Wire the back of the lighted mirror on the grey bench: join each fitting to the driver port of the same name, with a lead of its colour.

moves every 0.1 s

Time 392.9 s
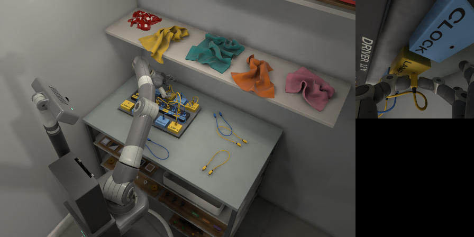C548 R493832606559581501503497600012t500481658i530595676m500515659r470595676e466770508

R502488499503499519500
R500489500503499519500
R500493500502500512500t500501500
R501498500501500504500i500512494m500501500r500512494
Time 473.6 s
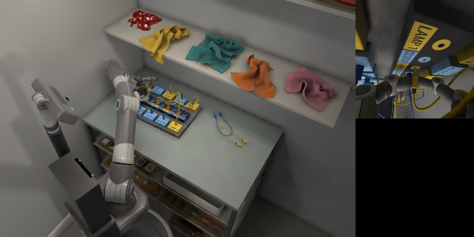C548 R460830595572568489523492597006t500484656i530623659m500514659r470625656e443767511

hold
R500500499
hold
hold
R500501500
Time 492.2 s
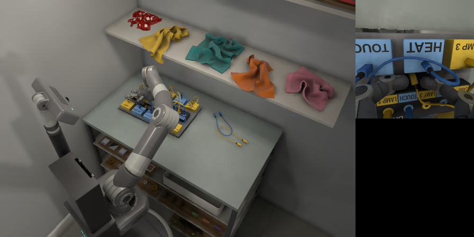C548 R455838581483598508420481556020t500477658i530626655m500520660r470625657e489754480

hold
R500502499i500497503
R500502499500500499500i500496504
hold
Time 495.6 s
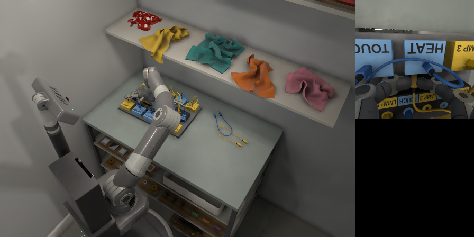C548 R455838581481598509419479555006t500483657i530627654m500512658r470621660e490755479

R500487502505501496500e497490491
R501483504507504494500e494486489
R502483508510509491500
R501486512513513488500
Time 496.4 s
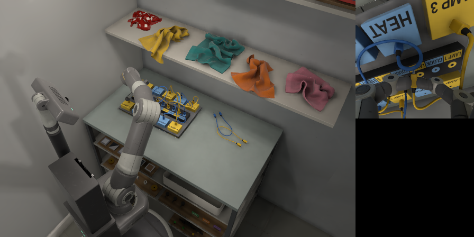C548 R457829591527590535444485582006t500483657i530627654m500512658r470621660e470738475

R502494512507531488500
R502496510505532490500
R502496510503532489500
R502499509501532488500
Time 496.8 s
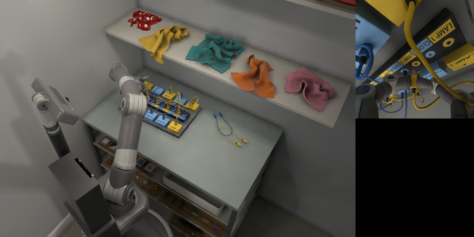C548 R459826595555581520486485598006t500483657i530627654m500512658r470621660e455743489

R501503506499531487500
R500506503498527487500
R499508501497520489500
R499507500496513491500
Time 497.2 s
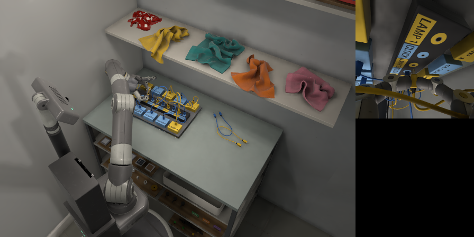C548 R460829596570571495520488597006t500483657i530627654m500512658r470621660e439758505

R499504499498507495500
hold
R501499499500500499500
R500500500
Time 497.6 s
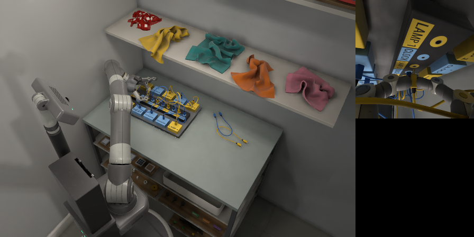C548 R460829595572569491523488597006t500483657i530627654m500512658r470621660e435762508

hold
R499502501500500499500
R498504502499500498500
hold
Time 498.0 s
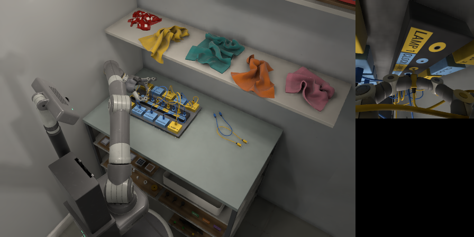C548 R459830596573568491523489597006t500483657i530627654m500512658r470621660e434763509

hold
hold
R500500500
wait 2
R500500500
R500501500
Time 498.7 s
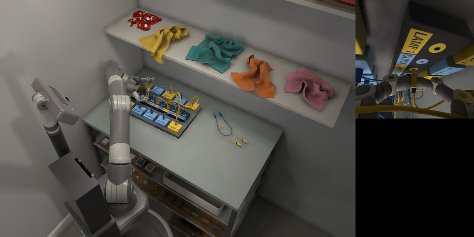C548 R459830596573567490523489597006t500483657i530627654m500512658r470621660e434764509

R500502500
R500503500
R500504500
R499503501
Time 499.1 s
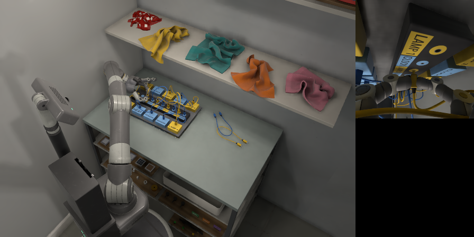C548 R459831596573567491523489597006t500483657i530627654m500512658r470621660e434764510

R499503501
R499504501
hold
hold
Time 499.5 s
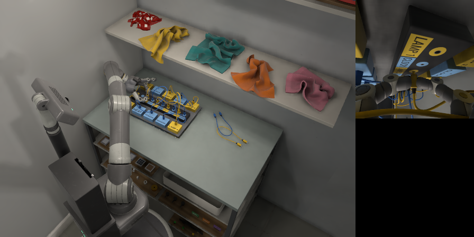C548 R459831596573567491523489597006t500483658i530627654m500512658r470621660e434764510

R500504501
R500505501
hold
R500506501
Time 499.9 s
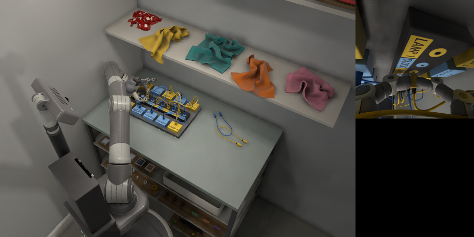C548 R459832596573567491523489597006t500483657i530627654m500512658r470621660e434764510

hold
hold
R500503501t500497500i500498502m500507502r500505496
R500501500m500508502
R500500500t500496501m500508503
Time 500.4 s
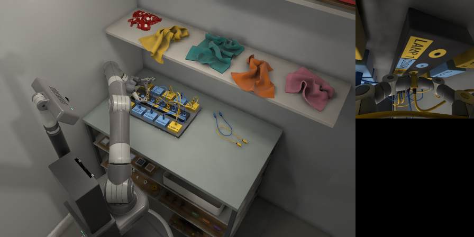C548 R459832596573568491522489597012t500481657i530625656m500516659r470624658e434764510

R501498500501500502500i500499501r500501499
R501495500502499512500t500499500m500500501e522489493
R502491500502498523500t500501500m500498499
R504488500503498528500
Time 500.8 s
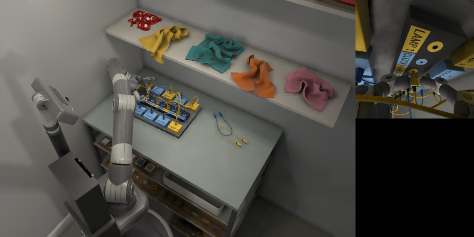C548 R459830597560579493523491597017t500479658i530625657m500519661r470625657e442760507

R502489500504498527500
R501493500503499518500
hold
R498500501
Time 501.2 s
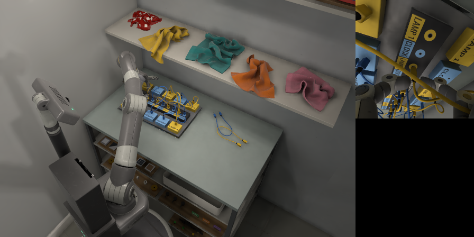C548 R459828597538592498523493597015t500480658i530625657m500518660r470625657e453756502

hold
R501499500500500500500
R501500500
Rt500504500m500495500
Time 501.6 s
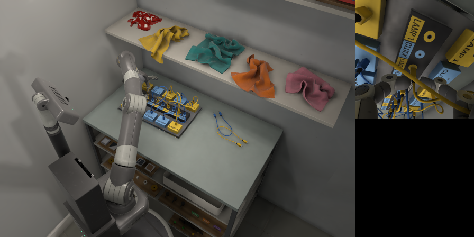C548 R459828597538592498523493597014t500480658i530625657m500518660r470625657e453756502

hold
Rt500504500m500495500
Rt500504500m500495500
Rt500504500m500495500
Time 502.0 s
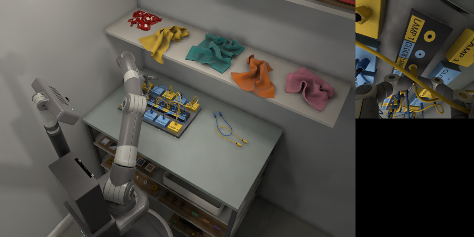C548 R459827597538592498523493597005t500484658i530625657m500513661r470625657e453756502

Rt500502498i500499501m500494497r500499501
Rt500511493i500496504m500482489r500495504
Rt500518488i500493506m500472480r500493506
Rt500520487i500492506m500469477r500493506
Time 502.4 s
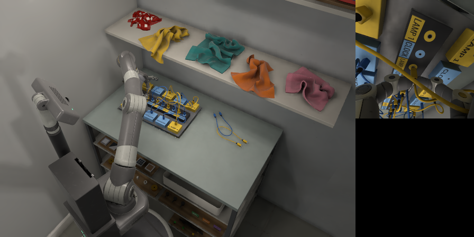C548 R459827597538592498523493597005t500484659i530620661m500512661r470620661e453756502

Ri500492506r500492506
R501500500t500521486i500492506r500492506
Ri500492505m500469476r500492506
Ri500492505r500492505
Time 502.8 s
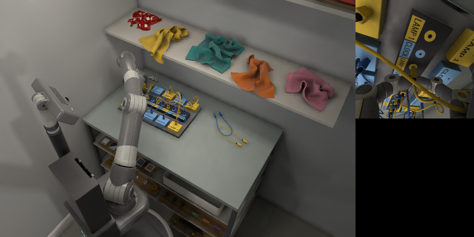C548 R459827597538592498523493597004t500484659i530610668m500512661r470611668e453756502

Ri500492505m500468476r500492505
Ri500492505r500493504
Ri500492505r500493504
R501502500i500491504r500494503
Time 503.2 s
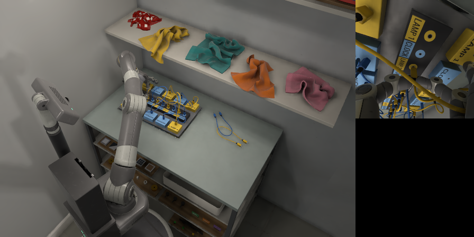C548 R459827597538593498523493597004t500484659i530601674m500512661r470602673e453756502

R501505500
R502508500i500495502r500496502
R502511500r500496502
R502513500
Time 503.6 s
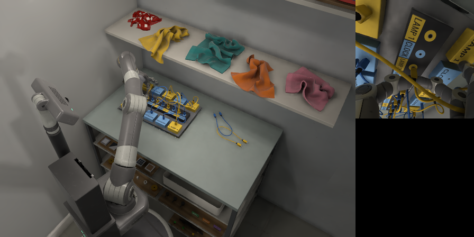C548 R459828597538592498523492597005t500485659i530595676m500512661r470597676e453756502

R502515500
R502517500
R503519500
R503518500
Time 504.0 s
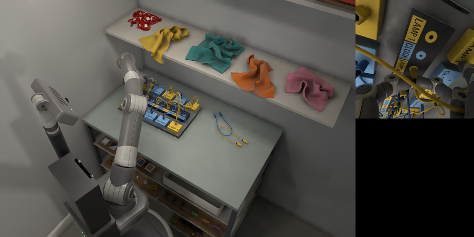C548 R459829596538592499523492597005t500485658i530594676m500513661r470596676e454756502

hold
hold
hold
R502508500
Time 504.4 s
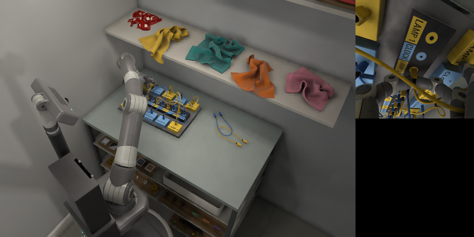C548 R459829596538592499523492597005t500484658i530594676m500512660r470596676e454756502

R500501500
R500500500
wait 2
R501500500t500519487i500503499m500471479r500502499
Rt500509493i500514493m500485489r500513493
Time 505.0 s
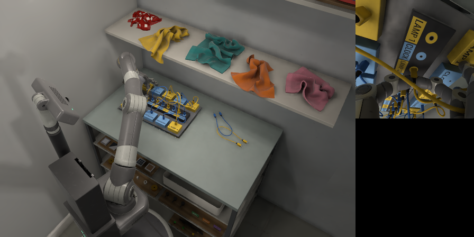C548 R459829596538592497523493597005t500484659i530596676m500512661r470597676e453756502

Rt500498498i500519489m500502497r500521487
R500499500t500493500i500521487m500508499r500519488
R497498501500499499500t500493500i500518487m500510500r500516489
R494497501499498498500t500494500i500512490m500508501r500511491
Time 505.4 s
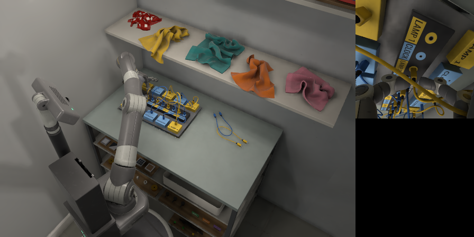C548 R458829597539592498522493597017t500479658i530620661m500519660r470621661e453756502

R491495500499495497500t500498500m500503501
R488493498500490496500
R488491492501483497500m500499500r500504496e507481483
R490490488501476500500i500501500m500499500
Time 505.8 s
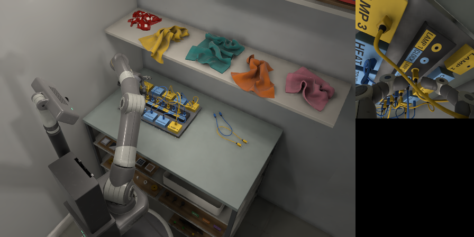C548 R453826595543590506501493600020t500478658i530624657m500521660r470622660e452752499

R494490485501471502500
R494491483500468504500
R497493484500467505500
R501494485499468507500
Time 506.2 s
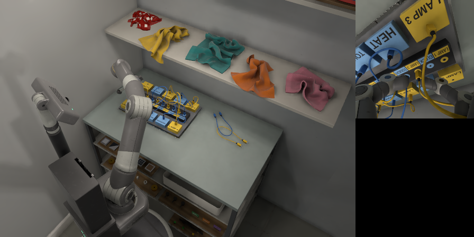C548 R451822588530592525454491589019t500478658i530625657m500520660r470622660e461739482

R503495487498470507500e530492470
R504495489497473507500
R504497492497479505500
R502498495498487504500
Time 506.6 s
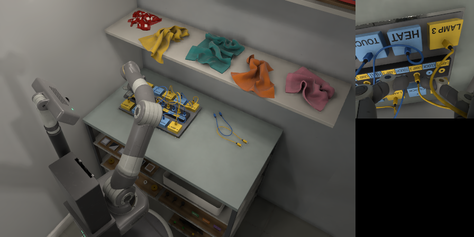C548 R452820584512595530426489566019t500478658i530625657m500520660r470622660e472737471

R500499498499494502500
hold
hold
hold
hold
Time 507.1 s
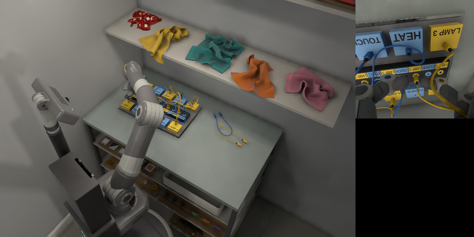C548 R452820584510595530424488564019t500478658i530625657m500520660r470622660e473737470

hold
Rt500483509i500501498m500492502r500506494
Rm500486492
Rt500485508i500502498m500486492
Rt500492504i500505495m500487491
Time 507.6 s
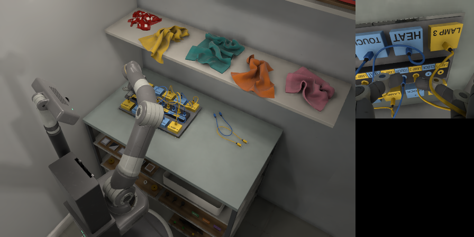C548 R452820584510595530424488564022t500463666i530622659m500508655r470623658e473737470

Rm500488492
Ri500504496m500489493
Ri500504496m500490494
Rm500490495
